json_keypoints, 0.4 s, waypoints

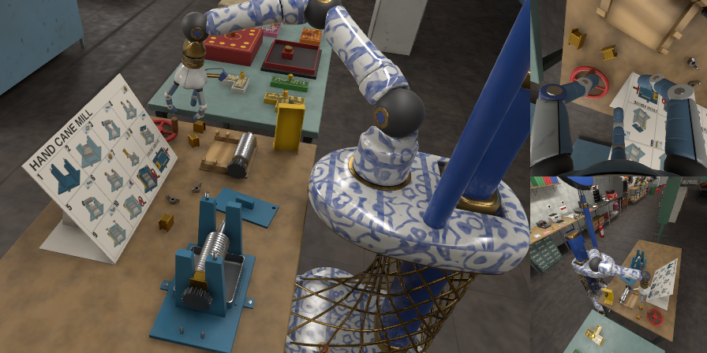R 617 -138 158, 13 -2 -99, 6 100 -1, 64, tips 0 -40 147, 34 20 146, -35 20 146. Base. Camera 247 861 807, 9 -76 -65, -98 -19 8
{"arm": {"points": [601.7, -136.1, 277.0, 614.9, -180.0, 158.4, 619.7, -96.4, 157.6], "thumb": [0.0, -40.3, 146.5], "index": [34.2, 19.7, 146.4], "middle": [-34.6, 19.7, 146.3]}, "base": [0.0, 0.0, 0.000]}

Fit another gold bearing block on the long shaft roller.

{"arm": {"points": [623.6, -245.8, 201.0, 619.4, -286.5, 80.6, 624.7, -202.5, 81.4], "thumb": [0.0, -40.0, 146.5], "index": [34.3, 19.8, 146.3], "middle": [-34.8, 19.9, 146.3]}, "base": [-0.1, 0.0, 0.000]}
